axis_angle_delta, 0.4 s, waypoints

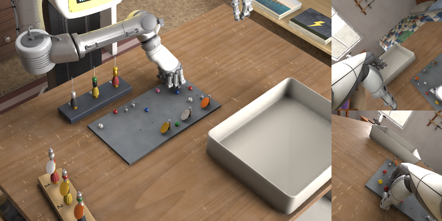R 595 16 12, 1 7 -100, 97 23 3, 12, tips 16 30 122, 18 71 123, 7 47 80, -10 43 71. L 678 136 323, 0 0 -100, -100 0 0, 104, tips 9 10 133, 25 -112 135, 6 -113 135, -11 -113 131. Camera 1686 -809 1203, -58 43 -69, 56 83 5

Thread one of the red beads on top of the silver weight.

right position: 0.0 0.0 -0.1; rotation: 0.11 -0.26 -0.96 0.6; gripper: 0.2; thumb: 0.1 0.7 0.0; index: 0.1 -0.7 0.0; middle: 0.0 0.0 0.0; ring: 0.0 0.0 0.0
left position: 0.0 0.0 0.0
